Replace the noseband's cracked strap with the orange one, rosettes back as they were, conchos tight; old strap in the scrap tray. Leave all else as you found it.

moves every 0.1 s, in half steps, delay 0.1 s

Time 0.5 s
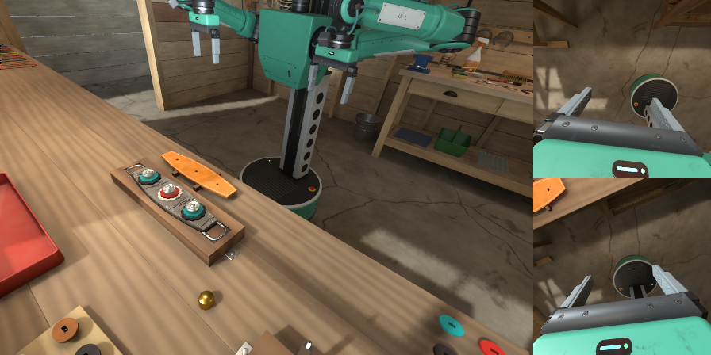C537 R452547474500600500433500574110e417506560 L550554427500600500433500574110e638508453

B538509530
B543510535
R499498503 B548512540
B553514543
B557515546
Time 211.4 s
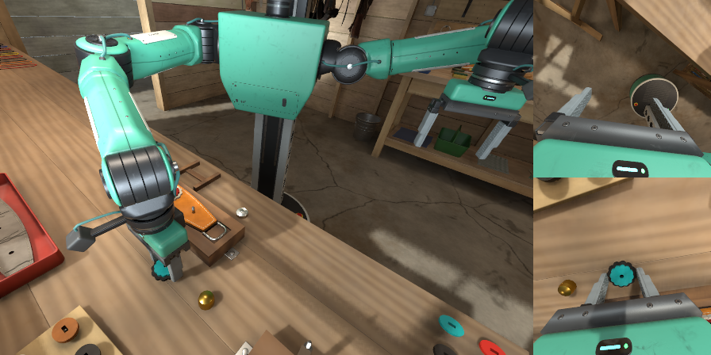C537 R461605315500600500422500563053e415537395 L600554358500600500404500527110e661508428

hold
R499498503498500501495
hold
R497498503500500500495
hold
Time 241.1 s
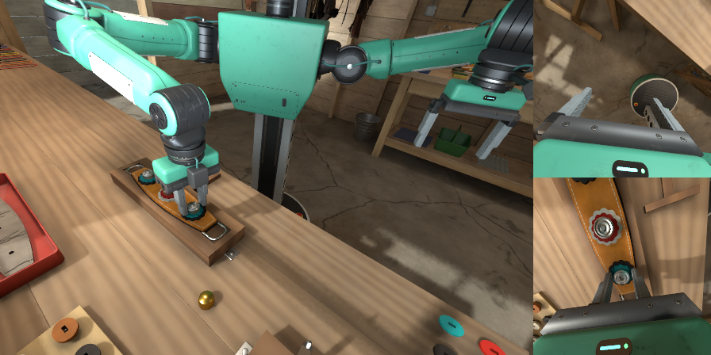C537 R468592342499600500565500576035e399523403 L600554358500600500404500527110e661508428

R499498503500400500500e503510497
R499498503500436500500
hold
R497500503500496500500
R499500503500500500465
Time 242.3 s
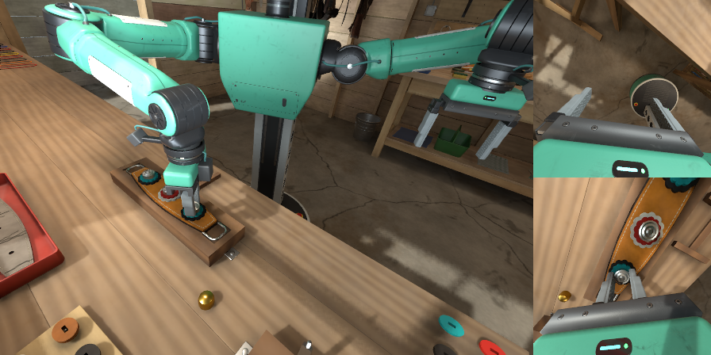C537 R468592342500600500506500600027e399525403 L600554358500600500404500527110e661508428

R500498504500622500500
R500498504500624500500
R500498504500624500500e506484499
R500498504500624500500
R498498505500622500500
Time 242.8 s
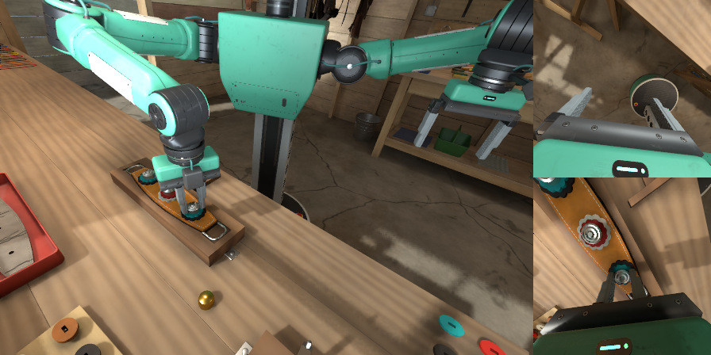C537 R468592342500600500592500540027e399522403 L600554358500600500404500527110e661508428

R498498505500622500500
R497498503502622499500
R497498503502622499500e512482497
R497498503501624502500
R497498503501624502500
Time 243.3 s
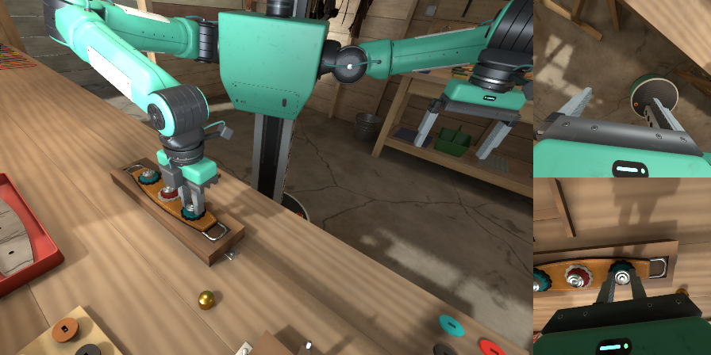C537 R469593342501600500568500427027e401516403 L600554358500600500404500527110e661508428

R497498503501622502500
R497498503501614502500
R497498503500576500500
hold
hold
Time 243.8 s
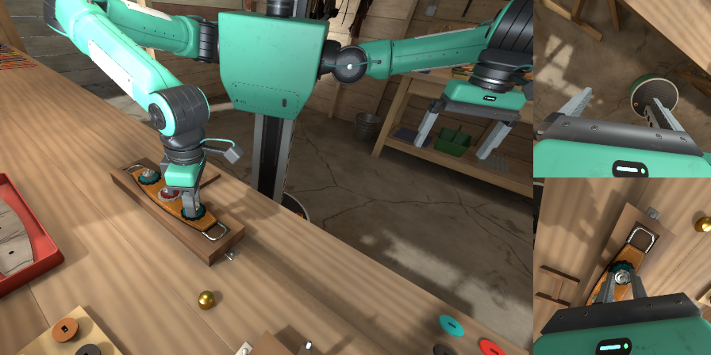C537 R469593342500600499498499400028e402513403 L600554358500600500404500527110e661508428

R498498505
R498498505503502501512
hold
hold
hold
hold
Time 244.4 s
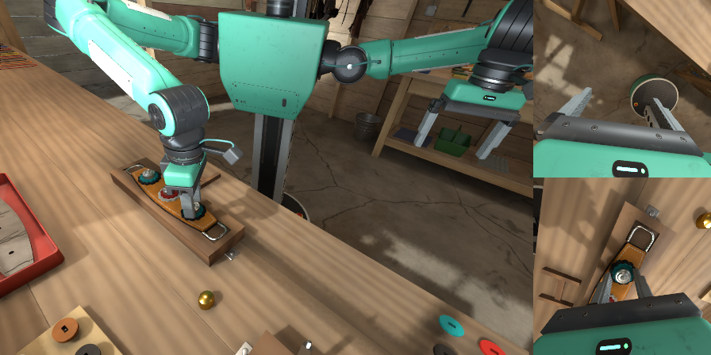C537 R468592343500600501497501400040e402513403 L600554358500600500404500527110e661508428

hold
R499486503
R499472503498500501540
R503454507497500499540
R509438516499500498540
R520426531500500500538
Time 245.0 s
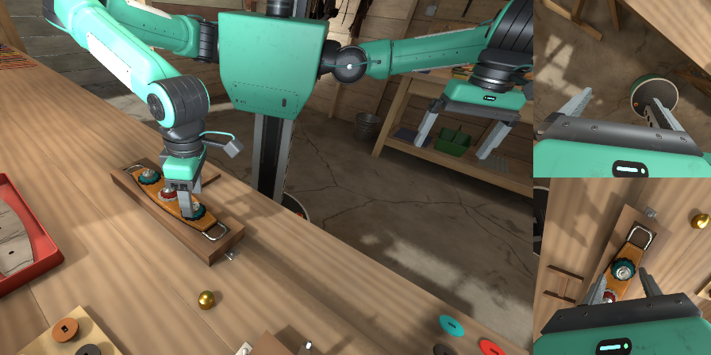C537 R469587343500600500497500400072e402511404 L600554358500600500404500527110e661508428

R531420545
R544422559
R549430568e515450513
R548444569e516458511
R542460560e515466509
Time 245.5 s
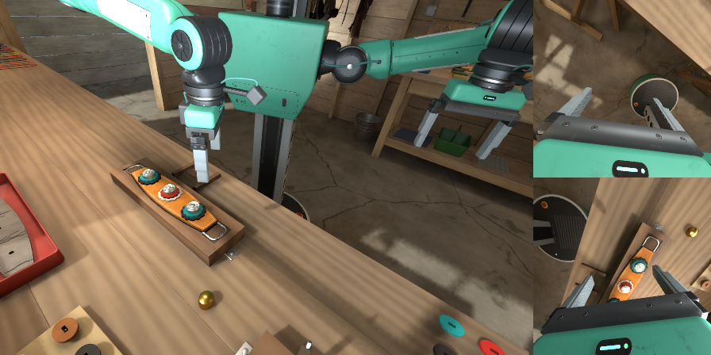C537 R478568355500600500497500400110e403498408 L600554358500600500404500527110e661508428

R529476542
R516488526
R506496513
hold
R499498503
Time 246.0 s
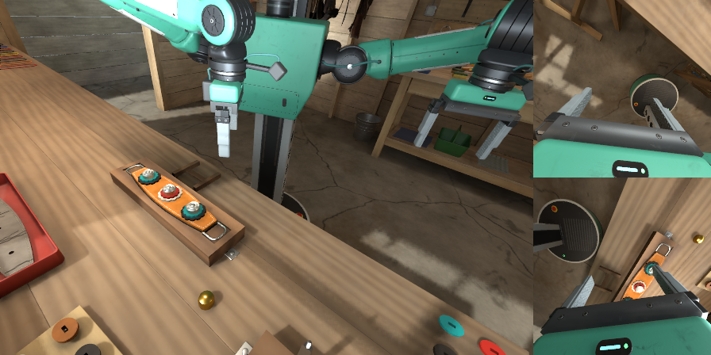C537 R485562365500600500497500400110e405493410 L600554358500600500404500527110e661508428

hold
hold
hold
hold
hold
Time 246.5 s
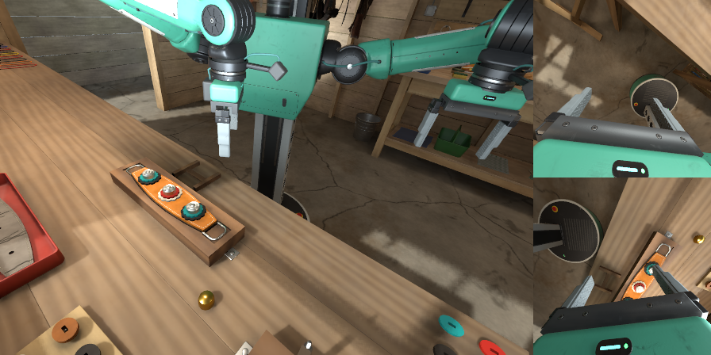C537 R485562365500600500497500400110e405493410 L600554358500600500404500527110e661508428

hold
hold
hold
hold
hold
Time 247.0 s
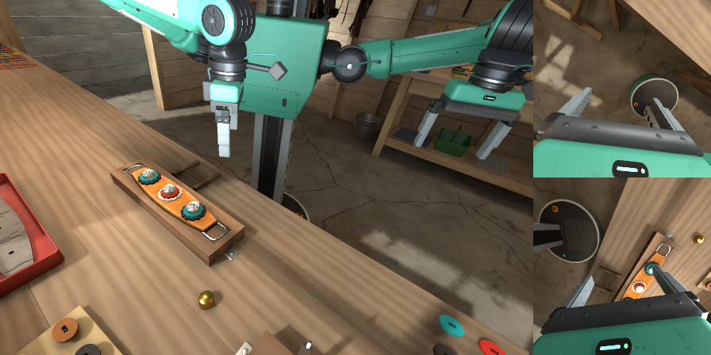C537 R485562365500600500497500400110e405493410 L600554358500600500404500527110e661508428

done
